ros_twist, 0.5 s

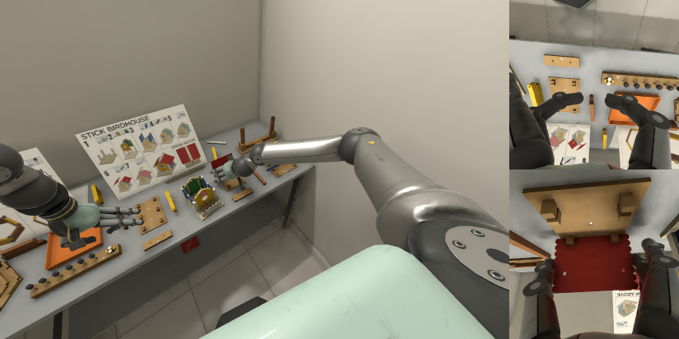R 700 -141 51, 68 12 -72, -18 98 0, 112, tips 0 -68 148, 23 74 147, 0 61 149, -23 74 147. L 492 291 163, 0 0 -100, -18 98 0, 28, tips 0 24 129, 23 -103 129, 0 -22 130, -23 -101 131. Base. Camera 128 -31 682, 62 -27 -74, -39 -92 0

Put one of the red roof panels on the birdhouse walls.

right_twist: {linear: {x: 0.001, y: 0.000, z: 0.024}, angular: {x: 0.00, y: 0.00, z: 0.00}}
right_gripper: {position: 0.096}
right_thumb: {thumb_x: 0.000, thumb_y: -0.003, thumb_z: -0.001}
right_index: {index_x: 0.000, index_y: 0.000, index_z: 0.000}
right_middle: {middle_x: 0.000, middle_y: -0.004, middle_z: -0.001}
right_ring: {ring_x: 0.000, ring_y: 0.000, ring_z: 0.000}
left_twist: {linear: {x: 0.000, y: 0.000, z: 0.000}, angular: {x: 0.00, y: 0.00, z: 0.00}}
left_gripper: {position: 0.028}
left_thumb: {thumb_x: 0.000, thumb_y: 0.000, thumb_z: 0.000}
left_index: {index_x: 0.000, index_y: 0.000, index_z: 0.000}
left_middle: {middle_x: 0.000, middle_y: 0.000, middle_z: 0.000}
left_ring: {ring_x: 0.000, ring_y: 0.000, ring_z: 0.000}
cmd_vel: {linear: {x: 0.000, y: 0.000}, angular: {z: 0.000}}
